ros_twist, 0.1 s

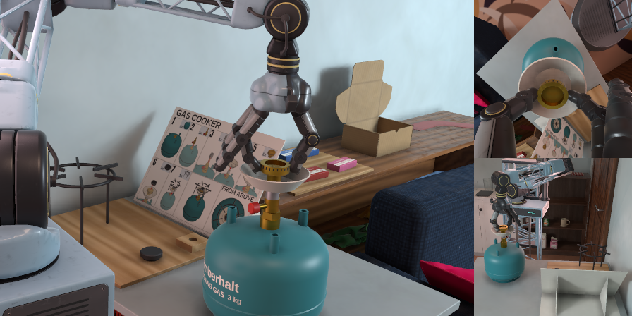R 625 88 1064, 0 0 -100, -85 53 -1, 51, tips 0 -39 176, 30 109 170, 0 36 178, -30 100 175. Camera -215 -838 1454, 60 74 -30, 79 -61 7

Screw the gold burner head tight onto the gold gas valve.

twist: {linear: {x: 0.000, y: 0.000, z: 0.000}, angular: {x: 0.00, y: 0.01, z: 0.08}}
gripper: {position: 0.052}
thumb: {thumb_x: 0.000, thumb_y: -0.015, thumb_z: 0.005}
index: {index_x: 0.000, index_y: 0.000, index_z: 0.000}
middle: {middle_x: 0.000, middle_y: 0.025, middle_z: 0.005}
ring: {ring_x: 0.000, ring_y: 0.000, ring_z: 0.000}
